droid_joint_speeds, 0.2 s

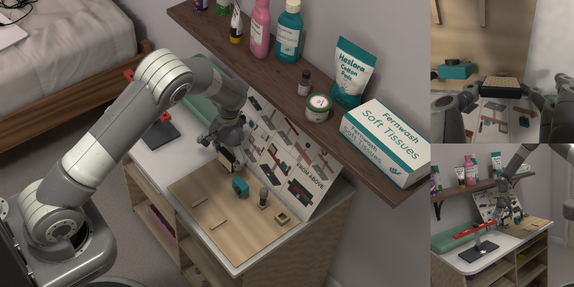R joints 2 48 19 96 -34 46 -77, 629 119 77, 0 0 -100, -5 100 0, 71, tips 0 -50 176, 30 110 168, 0 44 178, -30 110 169. Torso joints 715. Camera 8 -733 1371, 36 54 -76, 83 -56 0

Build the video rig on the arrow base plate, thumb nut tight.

[0.02, -0.26, 0.08, 0.04, 0.03, 0.26, -0.11, 0.63, 0.000, 0.000, 0.000, 0.000, -0.023, 0.017, 0.000, 0.000, 0.000, 0.000, -0.019, 0.010, 0.000]
